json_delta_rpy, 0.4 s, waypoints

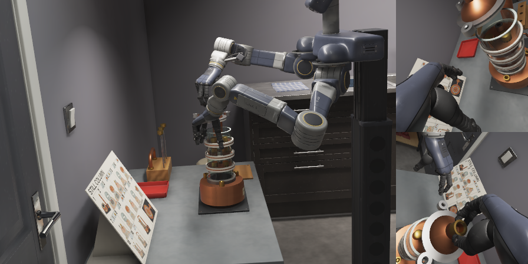R 504 36 399, 3 3 -100, 66 75 4, 21, tips 15 28 124, 25 65 126, 6 64 125, -10 43 56, -22 42 51. L 513 230 295, 0 0 -100, -65 76 0, 96, tips 15 12 123, 24 -106 124, 6 -106 125, -10 -41 66, -21 -39 60. Base. Camera 487 1875 753, 4 -97 -24, -100 -2 -8

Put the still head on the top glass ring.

{"right": {"position": {"x": -23.5, "y": 12.7, "z": -26.6}, "rotation": {"roll": 0.0, "pitch": 0.2, "yaw": -0.6}, "grip": 0.07, "thumb": {"thumb_x": 4.2, "thumb_y": 32.3, "thumb_z": -13.9}, "index": {"index_x": -3.7, "index_y": -19.0, "index_z": -7.2}, "middle": {"middle_x": -0.4, "middle_y": -13.7, "middle_z": -5.9}, "ring": {"ring_x": -0.1, "ring_y": 0.3, "ring_z": -0.2}, "little": {"little_x": 0.4, "little_y": 0.0, "little_z": 0.0}}, "left": {"position": {"x": 0.2, "y": 0.0, "z": -0.2}, "rotation": {"roll": 0.1, "pitch": 0.0, "yaw": 0.1}, "thumb": {"thumb_x": 0.0, "thumb_y": -0.1, "thumb_z": -0.6}, "index": {"index_x": 0.0, "index_y": -0.3, "index_z": -0.4}, "middle": {"middle_x": 0.0, "middle_y": 0.2, "middle_z": -0.1}, "ring": {"ring_x": -0.1, "ring_y": 0.0, "ring_z": -0.5}, "little": {"little_x": 0.3, "little_y": -0.4, "little_z": 0.0}}, "base": {"forward": 0.1, "left": -0.1, "turn_left": 0.0}}
